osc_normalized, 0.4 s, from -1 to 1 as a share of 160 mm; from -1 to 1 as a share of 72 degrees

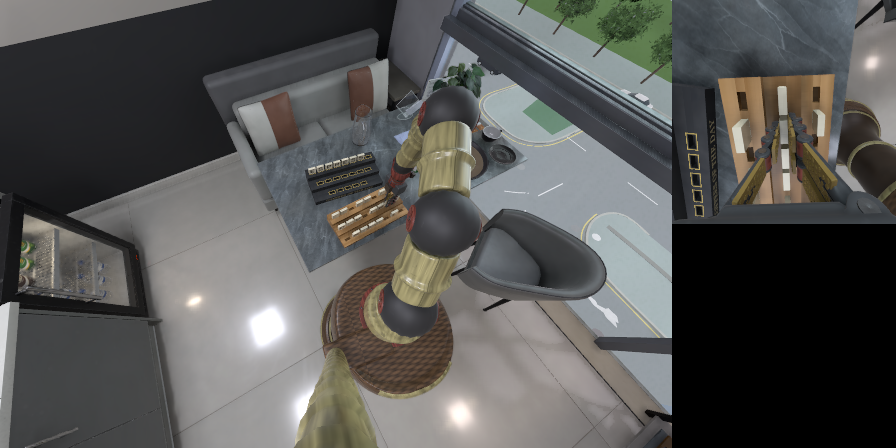R 510 -262 61, 0 0 -100, -98 -20 0, 11. Base. Camera 37 168 1018, 41 -13 -90, -31 -95 0

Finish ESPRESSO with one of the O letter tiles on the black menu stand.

[0.002, 0.001, 0.018, 0.000, 0.000, 0.000, 0.87, 0.000, 0.000, 0.000]
